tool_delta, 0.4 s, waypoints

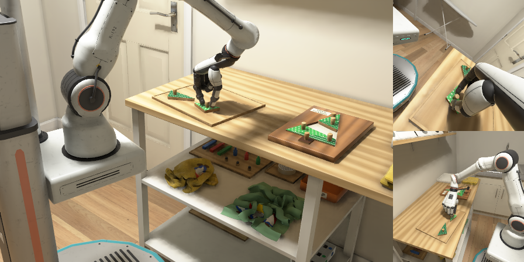R 47 595 1454, 0 100 -1, -75 1 67, 10, tips 21 44 177, 22 89 179, 9 62 105, -14 57 94, -30 55 85. Camera 639, 1 44 90, 100 -1 0

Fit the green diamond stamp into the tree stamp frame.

R500499500500500500492t500505500i501493500m499500500r500500499l500500500
